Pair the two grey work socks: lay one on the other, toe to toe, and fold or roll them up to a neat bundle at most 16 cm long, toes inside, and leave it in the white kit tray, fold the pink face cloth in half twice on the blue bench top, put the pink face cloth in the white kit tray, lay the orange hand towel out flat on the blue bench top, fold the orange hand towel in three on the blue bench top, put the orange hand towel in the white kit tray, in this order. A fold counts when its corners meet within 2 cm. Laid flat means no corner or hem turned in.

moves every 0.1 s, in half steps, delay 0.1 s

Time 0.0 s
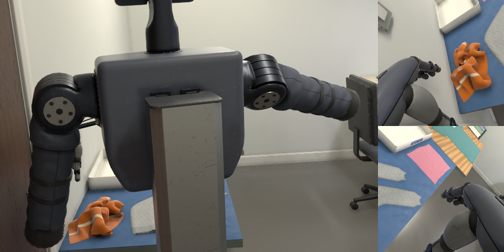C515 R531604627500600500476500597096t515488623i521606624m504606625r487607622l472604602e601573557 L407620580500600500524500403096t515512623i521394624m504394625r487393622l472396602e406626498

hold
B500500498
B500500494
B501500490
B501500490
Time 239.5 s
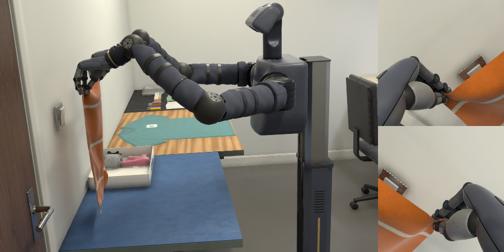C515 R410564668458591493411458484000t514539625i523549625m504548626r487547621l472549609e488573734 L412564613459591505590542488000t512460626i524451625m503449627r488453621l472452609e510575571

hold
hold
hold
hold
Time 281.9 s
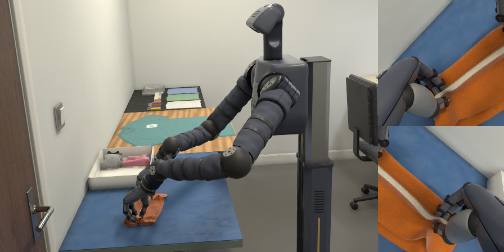C515 R449683669499600492400499494004t516538623i521556625m504557624r487554622l472555609e515640744 L444683626501600507596501472003t517462623i521445625m504443624r487446622l472445609e527616567

R499510502t500513495 Lm501503499
Ri499490497r500498500 Lt500486495i499508497r500502500l501501500
Rt500514495m500497499l500499500 L499508497
hold
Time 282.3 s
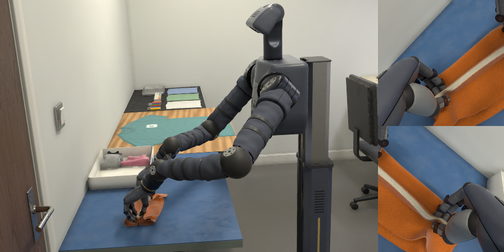C515 R449683669499600492400498494004t517537623i521555625m504556624r487553622l473554609e515640744 L444683626501600507596501472002t517461623i520445625m505444623r487447622l473446609e527616567

Rr500498499l500499500 Lm500502500
Rt500515495i499490496m500497499
R501510503l500499500
R501502503501502498500 L499502497i500509497r500502500l500501500
R501486503r501498500 L499484497
R498468503 L499466497500500500500m500503499
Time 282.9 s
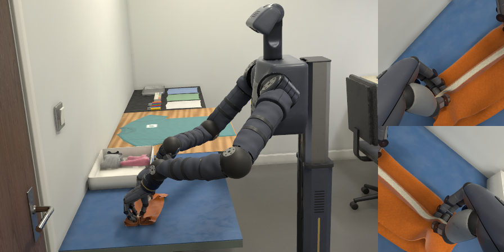C515 R449682669500600493400499494003t517538623i521555626m504556624r487552622l473552609e515640744 L444682626501600507596501472001t517461623i521445625m504444624r487448622l473447609e527615566

R499456506i500489496m500497499 L498454499
R498448511502500501500 L500450504
R494442518501500503500 L499442513501498503500t500486495
R491438527501498503500i499488496l500499500 L495438520
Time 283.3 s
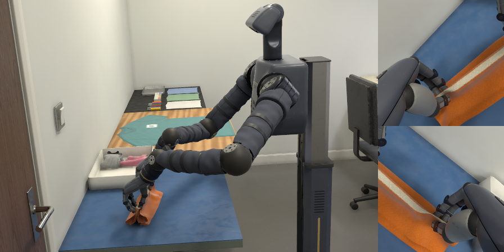C515 R449671671498600493400498494002t517539623i522556626m504556624r488551622l473552609e513638746 L444671628500600508596502472001t517461623i521445625m504444624r487449622l473447609e527612564

R490434533501496503500e482476531 L494432526501496503500
R491438532501496503500t499514495m500497499e483476529 L495436527501496503500i499510497l500501500
R491448527501496503500r500498499e486480524 L497446521501496503500r500501500
R493464519m501496499 L496462514
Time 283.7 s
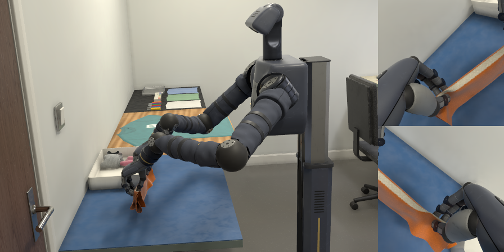C515 R447658677496600493400496491002t518539623i522556626m504556625r488551622l472551609e509633752 L443658633498600508597504475001t517461623i521445626m504444624r487449622l473448609e524609565

R497482510i498487495 L497482505m500504499
hold
R499502502500500500500l500499500 Lt500485495
Rr500499500 Li499511496
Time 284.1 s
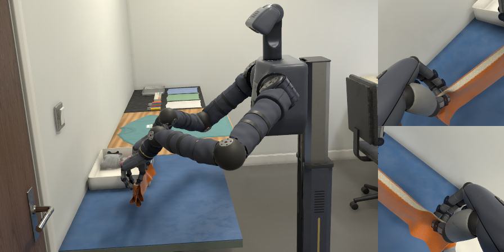C515 R446655678496600493401496491001t518539623i521556626m505555625r487550622l472551609e509632753 L442655634498600508597504475001t517461624i521445626m504445625r487450622l473448609e523608566

Lr500501500l500501500
Lt500485494m500505499
hold
R499500509 L500500504t500484494m500505498l500501500
R494496529500498500500 L497496526499498502500i500512496r500501500
R491492555 L494490550499496502500
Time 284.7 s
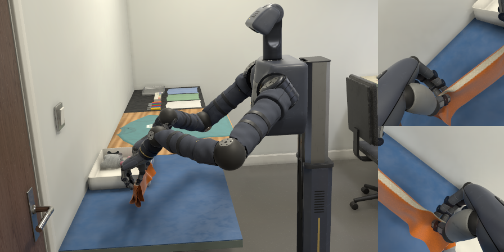C515 R446655679496600493401496491001t518539623i521556626m505555625r487550622l472550609e509632755 L442655635498600508597504475001t517461624i521445626m504446625r487451622l473449609e522609567

R486488580500496500500 L492486577e454506547
R483486597500494500500 L489484593497496501500
R481486604500496500500 L490484601499494502500
R481486604500496500500 L489486602499494502500
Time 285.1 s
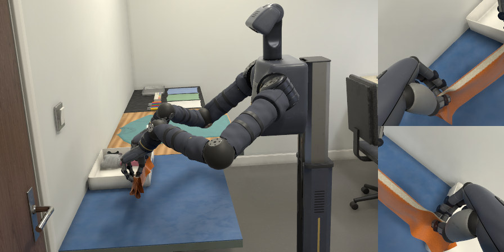C515 R443652697496600493401495487001t518539623i521556626m505555625r487550622l472550609e513630770 L440652653497600508597505478001t517461624i522446626m504446625r487451622l473450609e511612579

R482486603500494500500e527474576 L490488601
R482488605e528472574 L489488602500496500500
R484492607500496500500 L490492603500496500500
R484498607 L490498603500496500500e462496593
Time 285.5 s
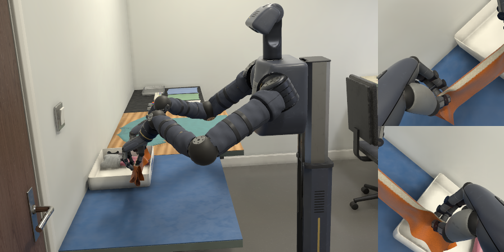C515 R439649719496600493401495484001t518539623i521556626m505555625r487550622l472550609e519624785 L438649675496600508598505482001t517461624i522446626m504446625r487451622l473450609e501613598

R484500607500498500500 L488500604500496500500
R486502608501498498500 L490502603
R487504606501498498500 L490504603498498499500
R486508603499498497500 L490508601
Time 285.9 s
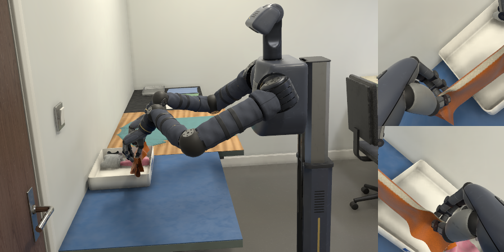C515 R435649742497600493402496482001t518539623i521556626m505555625r487550622l472550609e526619796 L436650698497600508599504483001t517461624i522446626m504446625r487451622l473450609e496612620

R485520593499498497500 L490520589498498499500e497490593
R486536575501498498500 L491536571499498497500e498482575
R489558547502500497500 L489556542500498496500e497482552
R489570523501500494500 L487570518500498496500e498488536
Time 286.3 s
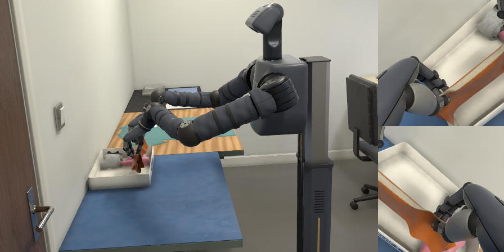C515 R433655760499600493402498480001t518539623i521556626m505555625r487549622l472550609e530618799 L433655716499600506599502485001t517461624i522446626m504446625r487451622l473450609e495609637

R485570505502500492500 L483570502499500495500e499490525
R478564499 L477562496e504498525
R466548499502502501500 L466546494502500501500
R458532501500502507500 L458534496501500505500
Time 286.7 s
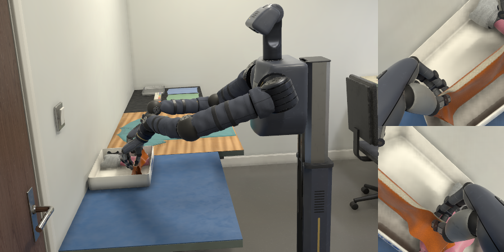C515 R429670761504600493402502480001t518539623i521556626m505555625r487549622l472550609e526622793 L429670717503600506599498485001t517461624i522446626m504446625r487451622l473450609e496608643

R456526500499500509500 L454528496500500507500e510498538
R465526500500500507500 L463526497502500508500e509498533
R488526500 L488524497e506508513
R511526502 L513528498499500502500e505516499
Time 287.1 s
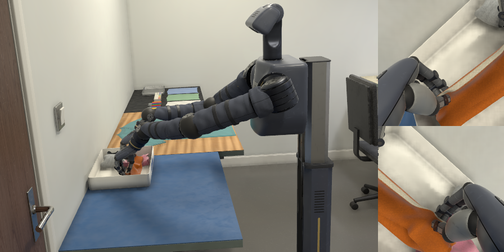C515 R420675761499600493402498480001t518539623i521556626m505555625r487549622l472550609e522624788 L421675717499600507599503485001t517461624i522446626m504446625r487451622l473450609e498609649

R522526501500500500500 L521526496e501516491
R522522501501500498500 L520524498498500499500
R511516502 L511518497
hold
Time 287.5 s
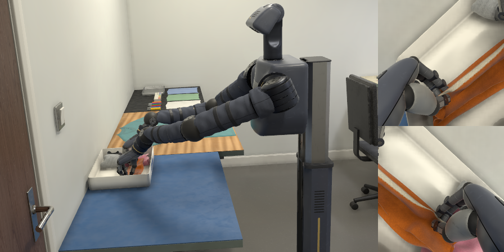C515 R424680761499600493402498480001t518539623i521556626m505555625r487550622l472550609e525626789 L425679717498600507599503485001t517461624i522445626m504445625r487451622l473450609e498611648

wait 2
R501506503
hold
R499506502t499511496i500490497m500499499r500501500l499503501 Lt500487495i498509496m500502499r500498500l499498501
Rt498497499i500503499m499509500r500508500l498512502 Lt499502499i499496499m500492500r499487501l498488502
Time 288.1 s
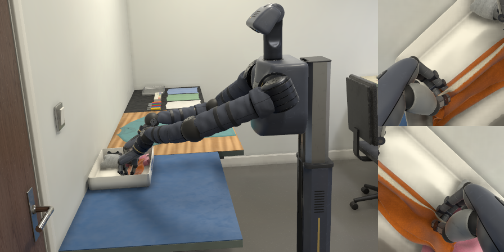C515 R424680761499600493402498480001t518539623i521556626m505555625r487550622l472551609e525626790 L425679717498600507599503485001t517461624i522445626m504445625r487451622l472449609e498611648

Rt497482501i500515500m499515500r499526501l499525501 L499514495t498518500i499482500m500481500r500476501l499475501
Rt497476501i499518500m500518501r499529501l500523500 Lt498525501i500480499m500484500r500476500l501473499
Rt498476501i499521499m500515501r501520499 L500506500t498526501i500479499m500482500r502482498
Rt499481500i500512499m500510500r501508498l502509499 Lt500512500i500485498m500488500r501489498
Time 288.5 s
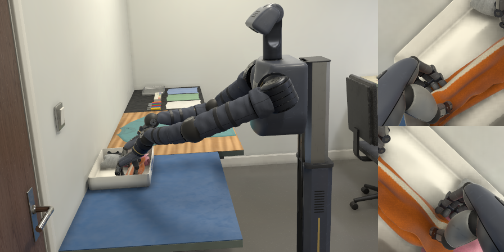C515 R424681761500600493402498480039t516520624i521573626m504573625r487578623l471576610e525626790 L425681716499600506599502485041t515482624i521425625m504427625r487426622l472422610e498612648

Rt499487499i500505499l501505499 Li500495500m500494501r501495499
Rt499492499 Lt500499500i500501500m500499500r500498500l500499500
Li500504501m500502500
Rt499500500
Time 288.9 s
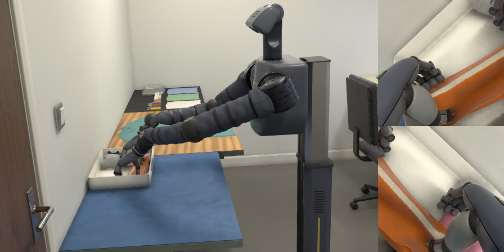C515 R424681761500600493402498480056t515508623i521578625m504578625r487579621l472580609e525626789 L425681716499600506599502485050t515485624i521420625m504421625r488421621l472419609e498612648

Rt499502500 L500500500
R500500500t500503501
Rt500504501 L500502500
Rt500504501
Rt500505500 L500502500
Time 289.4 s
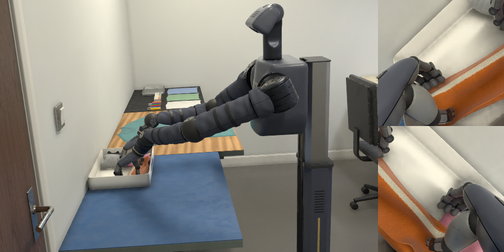C515 R424681761500600493402498480052t515511624i521578625m504578625r487579621l472580609e525626789 L425681716499600506599502485048t515485624i521422626m504422625r488421621l472419609e498612649

Rt500504500 L500502500
Rt500504500
R498500499 L500502500
R498502499
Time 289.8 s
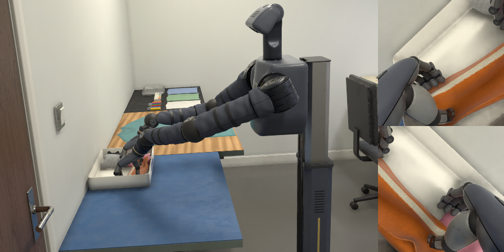C515 R424681761500600493402498480048t515515624i521578625m504578625r487579621l472580609e525626789 L425681716499600506599502485048t515485624i521422626m504422625r488421621l472419609e499612649

R498502499t500502500 L497502501
R498502499
Lt500499500
R498502499 L498504499
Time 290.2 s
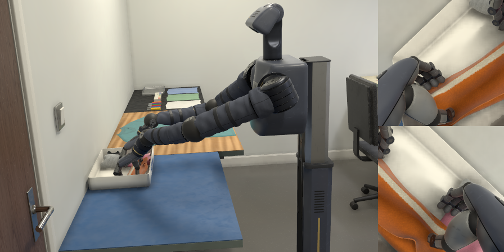C515 R424681761500600493402498480047t515516624i521578625m504578625r487579621l472580609e524626789 L424682717499600506599502485048t515485624i521422626m504422625r488421621l472419609e499612650

R497500498t500501500
Rt501500500 L498502499t501499500
R498502499 L496502500
R498502499
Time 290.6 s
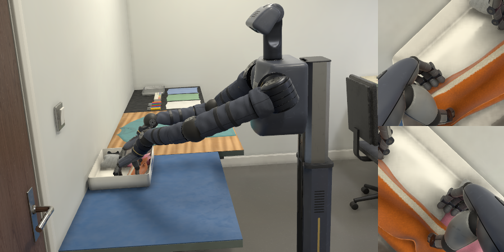C515 R423681761500600493402498480048t515516624i521578625m504578625r487579621l472580609e524626789 L424682717499600506599502485048t515485624i521422626m504422625r488421621l472419609e499612650

R498502499
R498502499
R496502500 L497502501
hold
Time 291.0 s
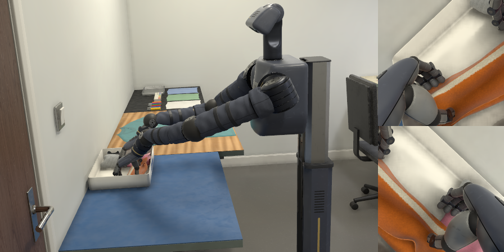C515 R423681761500600493402498480048t515515624i521578625m504578625r487579621l472580609e523626788 L424682717499600506599502485048t515485624i521422626m504422625r488421621l472419609e499612651

L497502501
hold
Rt499500500 Lt500498500
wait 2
R498486499t500503500i500499500r500494500l500495500 L500484500t500496500i500502500m500501500r500506500l500506500
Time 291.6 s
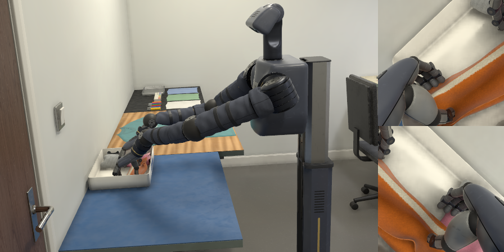C515 R423681760500600493402498480048t515515624i521578625m504578625r487579621l472580609e523626788 L423682717499600506599502485048t515485624i521422626m504422625r488421621l472419609e499611651

R501470498t500509499i500496500m500498500 L502468501t500490499i500506499m500503500
R515462495501502503500t500503500i500499500m500499500 L509462501502502501500t501484497i500509498m500505499r500506500l500506500
R529464489502504504500t500509499i500495500m500497500r500497500l500497500 L519462499502506504500t500502500i499500500m500501500r500498500l500497500
R538470487502504504500t500496500i501500500m500499500r500503500l500503500 L523466500502510504500i500497501
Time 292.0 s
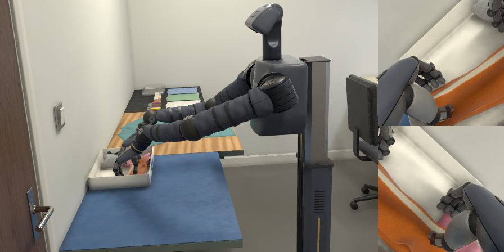C515 R425675760498600494402497482041t515521624i521576625m504577625r487573621l472576609e526625792 L425675717498600507599503484031t516473623i521429624m504425625r488427621l472425609e496610644

R535476488501504505500 L522474501502510504500i500495501
R521488492i500502500 L513488501
L504498500
hold
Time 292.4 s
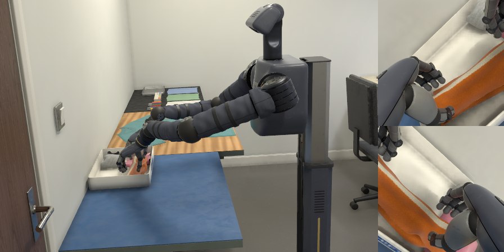C515 R431671758495600495401494484043t515518624i521576625m504576625r487576621l472579609e531625795 L428671717496600508597506479044t515483624i521424625m504424625r488423621l472421609e495609639

hold
hold
R499500495 L500498496 B500500498
R496500491 L498498492500498500500 B500500495
